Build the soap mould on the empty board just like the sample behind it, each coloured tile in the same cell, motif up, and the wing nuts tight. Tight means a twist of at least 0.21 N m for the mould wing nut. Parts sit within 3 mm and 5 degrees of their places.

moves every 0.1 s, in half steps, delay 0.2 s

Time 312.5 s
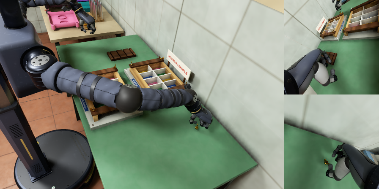C543 R584693404500600500600500498014t517526607i517567608m506544574r490540566l478539560e495617366 L425659555501600500405501533012t517472607i517433608m507456574r490460566l479461560e324621566

R500528500
R500516500
R499506501
hold
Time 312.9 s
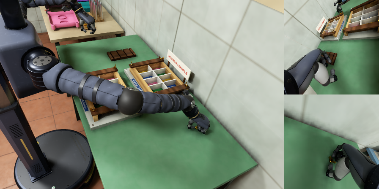C543 R584703404499600500600501496014t517526607i518567607m506544574r490540566l478539560e496622368 L425659555501600500405501533012t517472607i517433608m507456574r490460566l479461560e325622566

hold
Rt501505500i500496501
hold
Ri500496501
Ri501495501
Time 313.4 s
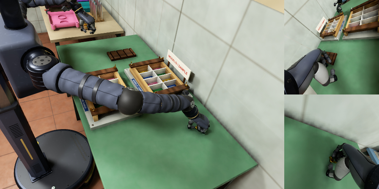C543 R584703404499600500600501496013t517527607i518566607m506544574r490540566l478539560e496622368 L425659555501600500405501533012t517472607i517433608m507456574r490460566l479461560e325622566

Rt500501500i501495500
Rt500502500i501495500
Rt500503500i500495500
Rt500500499i499500500
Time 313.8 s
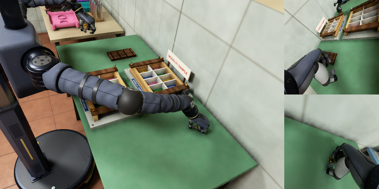C543 R584703404500600500600500496005t518532607i518560608m506544574r490540566l478539560e496622368 L425659555501600500405501533012t517472607i517433608m507456574r490460566l479461560e325622566

Rt500501498i500498498m500500499r500500499l501501499
Rt500503497i501496497m500500497r500500497l501501497
hold
Rt500503499i500496499m500500497r500500497l501500497
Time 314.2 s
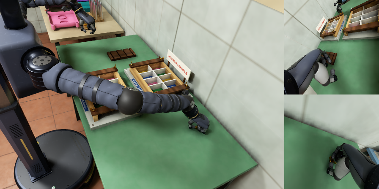C543 R584703404500600500600501496004t518532606i518559607m506544574r490540566l478539559e496622368 L425659555501600500405501533012t517472607i517433608m507456574r490460566l479461560e325622566

Rm500500497r500500497
Ri501496499m500500497r500500497l500500498
Rm500500497r500500497l500500498
R500502500e503492506 Le500486497
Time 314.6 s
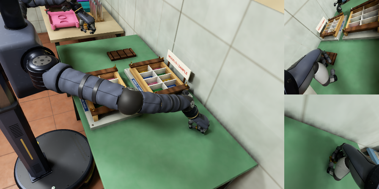C543 R584703404499600500600501496003t518534606i518559607m506544570r490540562l479540556e496622368 L425659555501600500405501533012t517472607i517433608m507456574r490460566l479461560e325622566

R500496500m500500497r500501497l500501498
R500488500t500503499i500495498m500500497l500501498
R496472502500498500500
R490460504500494500500m500501498r500501498l500501498
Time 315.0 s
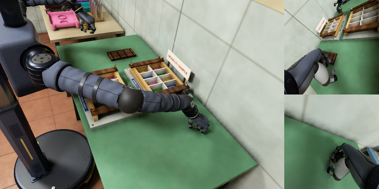C543 R584703404499600500600501496003t518534606i519559608m506544567r490540559l479540553e496621369 L425659555500600500405500533012t517472607i517433608m507456574r490460566l479461560e324620566

R476462508500484500500
R464468512500476500500
R454470514501470499500i501495498m500500499r499501499
R445470517500466500500
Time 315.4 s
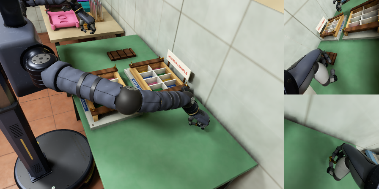C543 R581696405499600500600501502003t518534606i518558608m506545564r490542556l478541551e494618364 L425659555500600500405500533012t517472607i517433608m507456574r490460566l479461560e324620566

R441472518500464500500
R441472518501464501500
R444472518501462501500
R444472518501462501500
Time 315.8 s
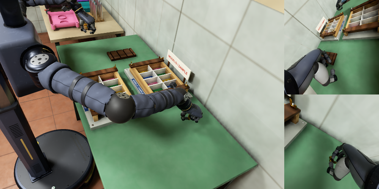C543 R570690409500600499596500527003t518534606i518558608m506545563r490542556l478542551e488616353 L425659555500600500405500533012t517472607i517433608m507456574r490460566l479461560e324620566

R441472518501464501500
R441470518499464501500
R443470520499462501500
R443472520501462501500
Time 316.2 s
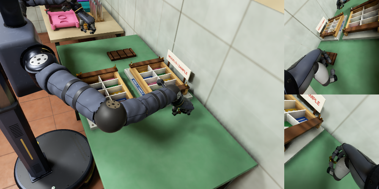C543 R557683413500600500585500553003t518534606i518558608m506545563r490542556l478542551e482616344 L425659555500600500405500533012t517472607i517433608m507456574r490460566l479461560e324620566

R442472517501464501500
R442472517501464501500
R444472518500464503500
R443472520499464501500
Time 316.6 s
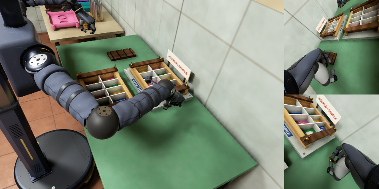C543 R544677417500600500566500575003t518534606i518558608m506545563r490542556l478542551e477617339 L425659555500600500405500533012t517472607i517433608m507456574r490460566l479461560e324620566

R443472520500464500500
R444474518501462501500
R444486518500462503500
R443498520499464501500
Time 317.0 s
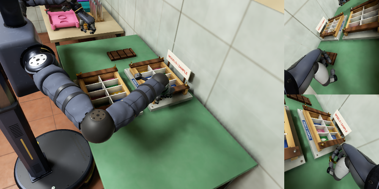C543 R532671421501600499543500590003t518534606i518558608m506545563r490542556l478542551e474617336 L425659555500600500405500533012t517472607i517433608m507456574r490460566l479461560e324620566

R444506518500464500500
R442514517501464501500
R441516518500464503500
R444518518499464501500t500503499i501494497r500501500
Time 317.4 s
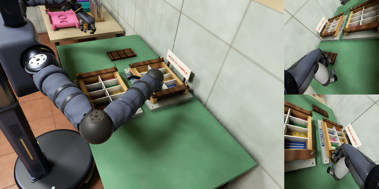C543 R519669426501600499516501599003t518534606i518558608m506545563r490542556l478542551e474617336 L425659555500600500405500533012t517472607i517433608m507456574r490460566l479461560e324620566

R455522515500470500500
R464526512501478501500
R478524506501486501500
R489520503500492500500
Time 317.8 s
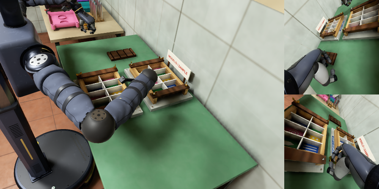C543 R507674430500600499489501599003t518533606i518558608m506545563r490543556l478542551e475617337 L425659555500600500405501533012t517472607i517433608m507456574r490460566l479461560e324620566

R496512502
hold
hold
hold
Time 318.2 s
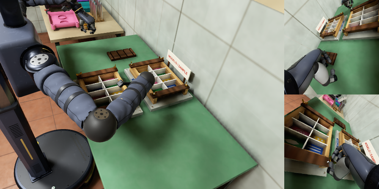C543 R504678431500600499482501598003t518533606i518558608m506545563r490543556l478542551e476618338 L425659555500600500405500533012t517472607i517433608m507456574r490460566l479461560e324620566

hold
R501506501
R501514501
R501512501
R500508500
hold
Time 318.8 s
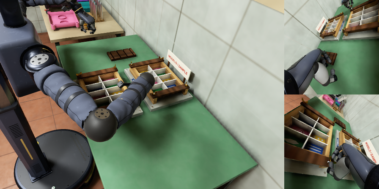C543 R504680431500600500482500598003t518533606i518558608m506545563r490543556l478542551e477618338 L425659555500600500405501533012t517472607i517433608m507456574r490460566l479461560e324620566

R500504497
R501504499
R500504500
hold
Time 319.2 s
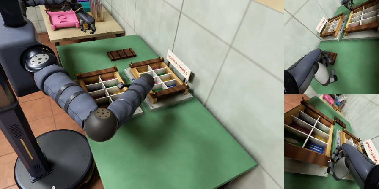C543 R504681431500600500482500598003t518533606i518558608m506545563r490543556l478542551e477618338 L425659555500600500405501533012t517472607i517433608m507456574r490460566l479461560e324620566

hold
hold
hold
hold
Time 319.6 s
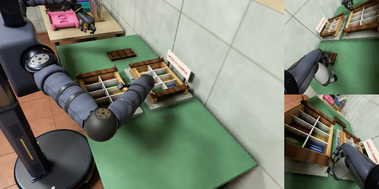C543 R504681431500600500482501598003t518533606i518558608m506545563r490543556l478542551e477618338 L425659555500600500405500533012t517472607i517433608m507456574r490460566l479461560e324620566

R500504500
R500508500
R500510500
R500508500
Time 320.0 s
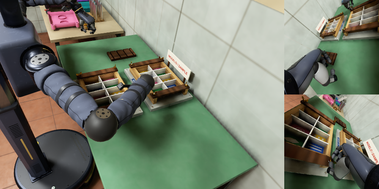C543 R504682431500600500482500598003t518533606i518558608m506545563r490543556l478542551e477618338 L425659555500600500405501533012t517472607i517433608m507456574r490460566l479461560e324620566

hold
hold
hold
hold
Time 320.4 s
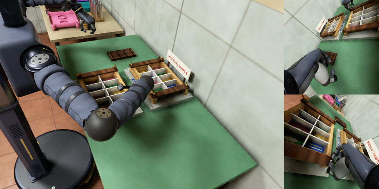C543 R504683431500600500482500598004t518533607i519558607m506545563r490543556l478542551e477618339 L425659555500600500405501533012t517472607i517433608m507456574r490460566l479461560e324620566

hold
Rt500502499i501497498
Rt500499500i500499500
Rt500498500i500501500
R499502499t500497500i500503500
Rt500496501i500504500
Rt500496500i499507500m500499503r500499502l500499501
Ri499505500m500499506r500497503l501498505
Rt499499499m500500506r500499505l500499504
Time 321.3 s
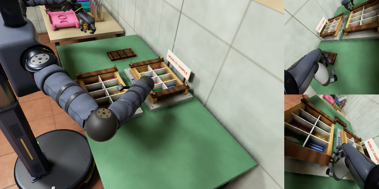C543 R504683431500600499482501598009t518529607i518562608m506545563r490543556l478541551e477618339 L425659555500600500405500533012t517472607i517433608m507456574r490460566l479461560e324620566

Rm500500506r500499503l500499503
Rt500501500m500500505r500500502l500499504
Rm500500504r500500502l501499504
Rr500500502
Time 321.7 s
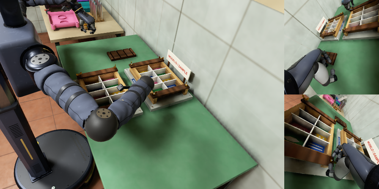C543 R504683431500600499482501598013t517527606i517566608m506544571r490541561l478539555e477618339 L425659555500600500405501533012t517472607i517433608m507456574r490460566l479461560e324620566

Rr500500502
R500496500m500500501r500500502l500500501
R500490500r500500502
R500482500r500500502
R500474500
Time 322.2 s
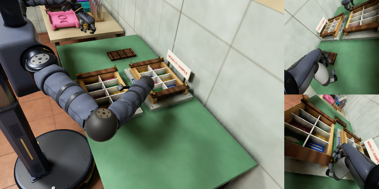C543 R504683431500600500482501598012t518528607i517566608m506544574r490541564l479539559e477618339 L425659555500600500405501533012t517472607i517433608m507456574r490460566l479461560e324620566

R500478500r500499501
R500490500
R500498500
hold
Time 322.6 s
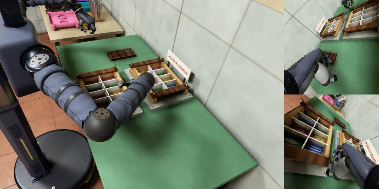C543 R504679431500600500482500598012t518528607i517566608m506544574r490541566l478539560e476618338 L425659555500600500405501533012t517472607i517433608m507456574r490460566l479461560e324620566

hold
Lt504498501i500497502m500500501
Lt525486502i499479509m499501515r500500506l500500501
Lt542468495i500453507m497472545r499492531l499500514
Lt542452482i506438492m497419544r494453552l492479540
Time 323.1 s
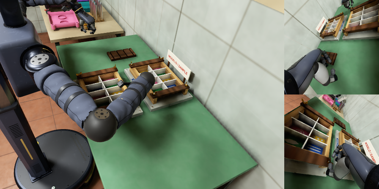C543 R504678431500600500482500598012t518528607i517566608m506544574r490540566l478539559e476618338 L425659555500600500405501533012t520471607i517431609m507457575r490460567l479461560e324620566

Lt521445470i509452484m499399513r494408532l482437537
Lt496453469i509472483m501426485r494410500l481422511
Lt487472481i505489490l488441485
Lt493490491i501499500m500494495l497477485
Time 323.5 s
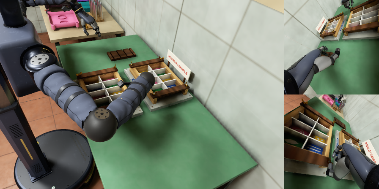C543 R504678431500600500482500598012t518528607i517566608m506544574r490540566l478539559e476618338 L425659555500600500405500533034t570415586i523365604m504367619r484391620l466420606e324620566

Lt498506505i494522518m499522513r500506504l500495495
Lt495521513i490555529m499569514r502543517l503520512
Lt484535514i492579522m501595480r505586498l511561510
Lt472543503i498569506m503573453r506584461l517576480
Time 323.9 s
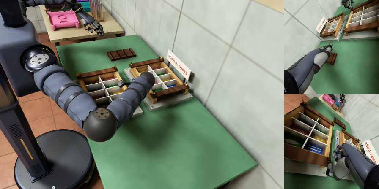C543 R504678431500600500482500598012t518528607i517566608m506544574r490540566l478539559e476618338 L425659555501600500405501533016t558401578i522372612m504368618r483367608l460381590e324620566

Lt472537495i501540497m502531456r505549451l513553458
Lt481522494
Lt492510498m500501494l503502488
Lt497503499i500503499m500500498r500500494l501500496
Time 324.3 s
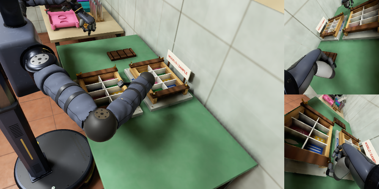C543 R504678431500600500482500598012t518528607i517566608m506544574r490540566l478539559e476618338 L425659555501600500405501533000t529449584i517449625m506456578r490460575l477461568e324620566

Rt504501501i499503502m500500501 Lt498502499i499500500
Rt525514502i498521509m499502517r500500505l501500501 Lt497502498
Rt542532495i501548507m497527545r498510535l500500514 Li500501500l500500499
Rt542548481i506564492m497579544r494552554l492523541
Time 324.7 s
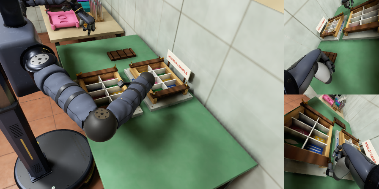C543 R504678431500600500482500598012t521529607i517568609m506544575r490540566l478539560e476618338 L425659555500600500405501533000t523455582i517450625m506456575r490460567l478461560e324620566

Rt521555470i509547485m499598513r493596529l481565536
Rt496547469i508523486m501579480r495587498l479576511
Rt487528482i505509492l488555487
Rt493510493i501501500m500509491r500512491l498521488
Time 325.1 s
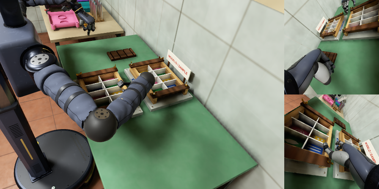C543 R504678431500600499482501598033t570585586i523635605m503632619r483613619l465582605e476618338 L425659555500600500405500533000t521456580i517452624m506456575r490460566l478461560e324620566

Rt497493506i494479517m499480514r500493505l500504497
Rt494478513i491446528m499432520r502454517l503480512
Rt483465513i493422520m501402488r505414496l511443510
Rt472457502i497437507m503423458r507418458l517426479
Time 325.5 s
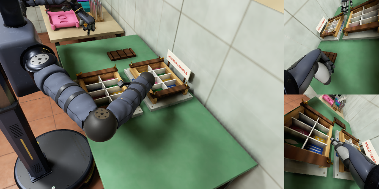C543 R504678431500600500482500598019t558599579i522627613m503637615r483632609l459617591e476618338 L425659555500600500405501533000t521456580i517453624m506456575r490460566l478461560e324620566

Rt472463494i500466498m501464453r506454451l513448459
Rt480476494m501493478l509482464
Rt490489498i500494499m501498493l503498484
Rt496496498i500493498m500499497r500500494l501500495
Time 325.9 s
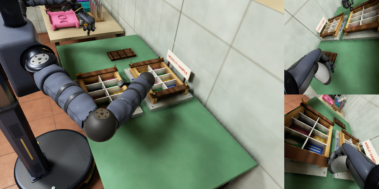C543 R504678431500600500482500598000t528551583i516558627m506545579r490540574l476539569e476618338 L425659555500600500405501533000t521456580i517453624m506456575r490460566l478461560e324620566

R500488497i501492498l500500497 L508500488500496500500
R500466497i501492498 L522502474501488501500
R503454500497492500500i501490497 L538506454502478504500
R503454506494480500500i501493498 L552510436500470506500
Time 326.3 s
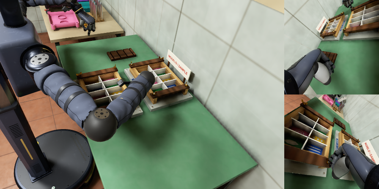C543 R504676431500600500482500598000t521544580i516555627m506544574r490540567l477539560e476618338 L426659553500600500405500530000t521456580i517453624m506456575r490460566l478461560e325620566

R503466508493472499500i500498499 L560512428502466507500
R504480510491468497500 L563512428502464507500
R504492507490468496500i500502501 L565512426500464506500
R503498508493468496500 L563512425499464504500e616500503
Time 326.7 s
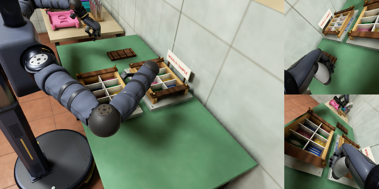C543 R504668432502600496467505594000t521544580i517546624m506544574r490540566l477539559e479616341 L438662539495600500400495508000t521456580i517453624m506456575r490460566l478461560e339621570

R502504507493470496500i500500501e523486533 L560512425499464504500
R503508506491470495500 L560510428500464506500
R503508508493472496500 L562512426499464507500
R503514506494476497500 L563512428497464506500
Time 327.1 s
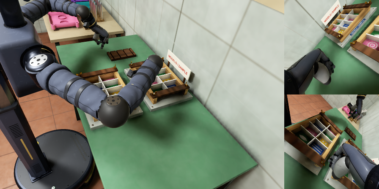C543 R505668433507599490445512583000t521544580i517548625m506544574r490540566l477539559e485614348 L452664523491600498402491480000t521456580i517453624m506456575r490460566l478461560e365622570

R502514504496482496500 L563510428499464504500
R499510501497488497500 L560512428499464504500
R499506501499492499500 L553514432497466506500e593498440
R500502500 L545514444497472503500e575502441
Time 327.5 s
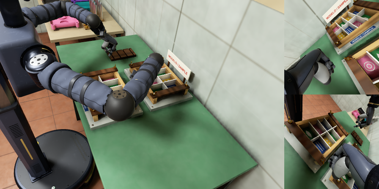C543 R506670435511599488433517572000t521544580i517547624m506544574r490540566l477539559e489613353 L465667506488599494412486455000t521456580i517453624m506456575r490460566l478461560e393623561

L536512459499480501500e553508453
L523512473499486501500e535508467
L512510484e518506481
L503504494500498500500e506504494
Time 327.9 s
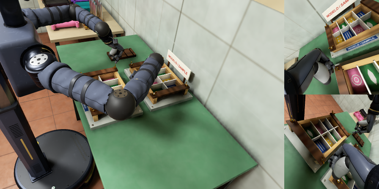C543 R506671434512598488431517570000t521544580i517547624m506544574r490540566l477539559e489612354 L475670495486599490423483439000t521456580i517453624m506456575r490460566l478461560e410624548

hold
hold
hold
hold
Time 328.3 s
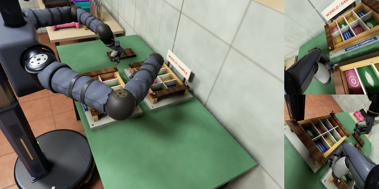C543 R506671435512598488431517570000t521544580i517547624m506544574r490540566l477539559e489613354 L476671493486598489424483437000t521456580i517453624m506456575r490460566l478461560e412625546

R500520500500502500500 L500520500499502499500
R499538501 L500538500499504499500
R501534499 L497534500
R506518497500506500500 L494518497500506500500
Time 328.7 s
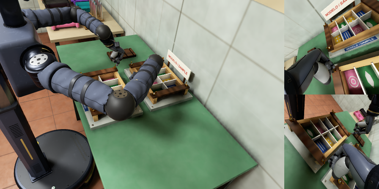C543 R506674434512598487432517571000t521544580i517547624m506544574r490540566l477539559e489613354 L476674493487598489423483438000t521456580i517453624m506456575r490460566l478461560e412626546

R510508487501540499500 L488508492500538500500e481494520
R512502478501576499500 L480502489500574500500
R506498473500590500500 L474498495500590500500
R496498472500592500500 L475498503500594500500
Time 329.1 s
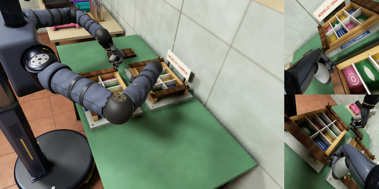C543 R508678433509598485448518584000t521544580i517547624m506544574r490540566l477539559e488615352 L474678492484598492412482456000t521456580i517453624m506456575r490460566l478461560e409628548

R487500476500592500500 L479500513499594501500
R480500481500592500500 L485500522497592500500i500502499
R477500489500592500500 L494500524499590499500
R474500498499590499500i500498499 L502500524500590500500
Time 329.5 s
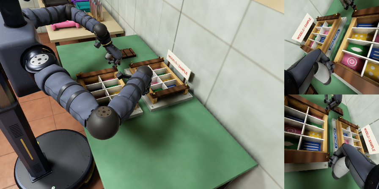C543 R507678428499598483506517598000t521544580i517549625m506544574r490540566l477539559e478617340 L470678493482598503403482515000t521456580i517451625m506456575r490460566l478461560e400627556

R476500508499588499500 L510498521499590501500
R481500515500582500500 L516498515497584500500
R489490514500526500500 L514490508499526499500e513492493
R499480510500454500500 L507478504500454500500e490474510
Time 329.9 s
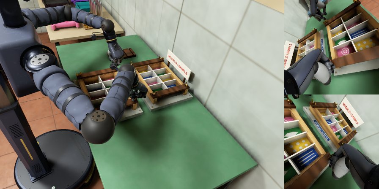C543 R501678427487599488573517566000t521544580i517546624m506544574r490540566l477539559e475618337 L470678498489598514441482579000t521456580i518455624m506456575r490460566l478461560e398629557

R504478510500414500500i500501500 L504474498500414500500e489468512
R510484512500404500500e510490510 L508486488500406500500e504502498
R516494518500404500500i500502501 L515496484500404500500i500498501e519546480
R519500521500404500500i499504502 L517502483500402500500e532546469
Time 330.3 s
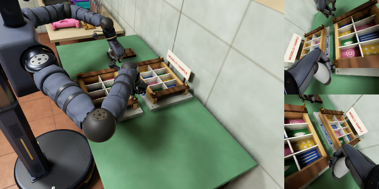C543 R501674429492598485546518587000t521544580i518545623m506544574r490540566l477539559e476617338 L472674499485598509418482554000t521456580i518455623m506456575r490460566l478461560e398625557

R517504519500402500500i500502501 L515502481500402500500
R513508515501400499500i500502501 L509508484500400500500i499498501
R506520506500394500500i500501500 L501520490501394501500
R506522497500430500500 L493524493503430500500i500499500
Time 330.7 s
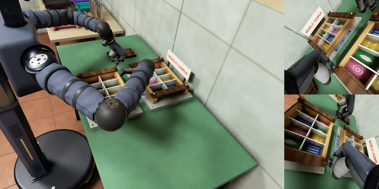C543 R506674434504598483475518595000t521544580i518547624m506544574r490540566l477539559e483615345 L475674494483598496403482484000t521456580i518453624m506456575r490460566l478461560e403632552

R512514487501510499500 L486514489503510500500
R509504476500570500500 L476504491501570501500
R499498472500590500500i499502501 L473498499500590500500i500498501
R491498472500594500500i500501500 L475500509499594501500i500499500
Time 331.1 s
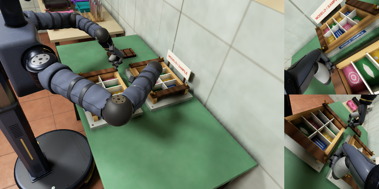C543 R508678432508598485454517587000t521544580i518546624m506544574r490540566l477539559e487615351 L474678492484598493409483462000t521456580i518454624m506456575r490460566l478461560e408635547

R482498478500594500500i500502501 L479500516499594501500i499498500
R477500486500592500500i500499500 L488500522500592500500
R474500495499590499500 L496500524500592500500i499499500
R475500503499590499500i500499500 L505500524499590501500
